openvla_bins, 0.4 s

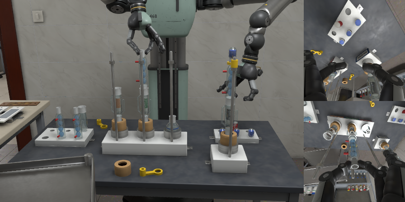R -37 -193 1272, 10 99 -4, 99 -9 7, 12, tips 0 -15 144, 23 77 145, 0 14 146, -23 78 145. L 352 -8 1331, -19 96 19, 53 26 -81, 35, tips 0 27 129, 23 -100 131, 0 -25 130, -23 -102 129. Base. Camera 611, -3 -95 -31

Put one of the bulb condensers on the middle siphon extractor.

128 136 131 128 128 128 0 128 112 136 128 128 128 128 151 143 128 128 128 128 128 128 128 128 128 71 128 128 128 128 128 128 128 128 128 128 128 128 128 128 128
